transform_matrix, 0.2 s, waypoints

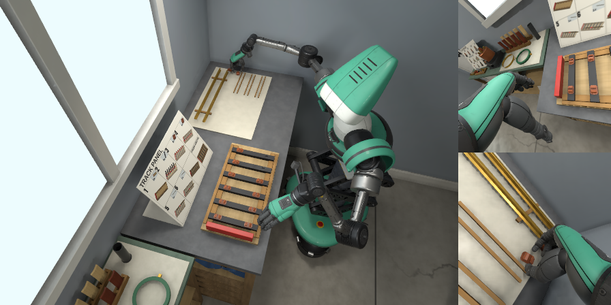R 485 -694 838, -13 1 -99, 98 -17 -12, 16, tips 15 25 124, 15 69 125, 6 44 74, -10 40 66, -21 39 59. L 515 386 1026, 1 -1 -100, -99 -17 -1, 96, tips 15 12 123, 21 -106 124, 4 -106 125, -13 -107 122, -28 -104 102. Base. Camera 743 841 2046, -8 -60 -80, -99 13 0
right matrix: 0.168 0.978 -0.125 0.485 0.986 -0.168 0.009 -0.694 -0.012 -0.125 -0.992 0.838; gripper: 0.016; thumb: 0.015 0.025 0.124; index: 0.015 0.069 0.125; middle: 0.006 0.044 0.074; ring: -0.010 0.040 0.066; little: -0.021 0.039 0.059
left matrix: 0.171 -0.985 0.010 0.515 -0.985 -0.171 -0.007 0.386 0.008 -0.009 -1.000 1.026; gripper: 0.096; thumb: 0.015 0.012 0.123; index: 0.021 -0.106 0.124; middle: 0.004 -0.106 0.125; ring: -0.013 -0.107 0.122; little: -0.028 -0.104 0.102
base: 0.000 0.000 0.000

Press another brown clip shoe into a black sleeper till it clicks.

right matrix: 0.168 0.978 -0.124 0.484 0.986 -0.168 0.008 -0.694 -0.012 -0.123 -0.992 0.830; little: -0.021 0.040 0.059
